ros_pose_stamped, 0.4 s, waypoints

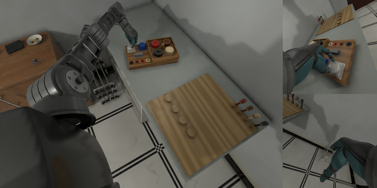R 368 -465 928, 0 0 -100, 100 0 0, 96, tips 15 -12 123, 21 106 124, 4 106 125, -13 107 122. L 335 762 844, 0 0 -100, -65 76 0, 4, tips 0 -34 124, 30 -61 124, 7 -44 69, -10 -42 62. Base. Head 72 64. Camera 179 59 1500, 14 42 -90, 95 -31 0
right_pose: {position: {x: 0.3678, y: -0.4651, z: 0.9284}, orientation: {x: 0.707, y: 0.707, z: 0.000, w: 0.000}}
right_gripper: {position: 0.0960}
right_thumb: {thumb_x: 0.0150, thumb_y: -0.0121, thumb_z: 0.1231}
right_index: {index_x: 0.0211, index_y: 0.1057, index_z: 0.1242}
right_middle: {middle_x: 0.0040, middle_y: 0.1064, middle_z: 0.1253}
right_ring: {ring_x: -0.0125, ring_y: 0.1067, ring_z: 0.1216}
left_pose: {position: {x: 0.3351, y: 0.7619, z: 0.8439}, orientation: {x: -0.344, y: 0.939, z: 0.000, w: 0.002}}
left_gripper: {position: 0.0037}
left_thumb: {thumb_x: -0.0003, thumb_y: -0.0338, thumb_z: 0.1240}
left_index: {index_x: 0.0304, index_y: -0.0606, index_z: 0.1244}
left_middle: {middle_x: 0.0066, middle_y: -0.0444, middle_z: 0.0695}
left_ring: {ring_x: -0.0099, ring_y: -0.0416, ring_z: 0.0617}
base: {forward: 0.0000, left: 0.0000, turn_left: 0.000}
head: {pan: 1.255, tilt: 1.117}

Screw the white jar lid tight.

right_pose: {position: {x: 0.3675, y: -0.4652, z: 0.9285}, orientation: {x: 0.707, y: 0.707, z: 0.000, w: 0.000}}
right_thumb: {thumb_x: 0.0149, thumb_y: -0.0120, thumb_z: 0.1231}
right_index: {index_x: 0.0211, index_y: 0.1056, index_z: 0.1243}
right_middle: {middle_x: 0.0039, middle_y: 0.1063, middle_z: 0.1253}
right_ring: {ring_x: -0.0126, ring_y: 0.1067, ring_z: 0.1216}
left_pose: {position: {x: 0.3336, y: 0.7615, z: 0.8404}, orientation: {x: -0.344, y: 0.939, z: 0.001, w: 0.001}}
left_gripper: {position: 0.0210}
left_thumb: {thumb_x: -0.0020, thumb_y: -0.0187, thumb_z: 0.1245}
left_index: {index_x: 0.0314, index_y: -0.0709, index_z: 0.1252}
left_middle: {middle_x: 0.0065, middle_y: -0.0444, middle_z: 0.0691}
left_ring: {ring_x: -0.0099, ring_y: -0.0415, ring_z: 0.0609}
head: {pan: 1.253, tilt: 1.117}
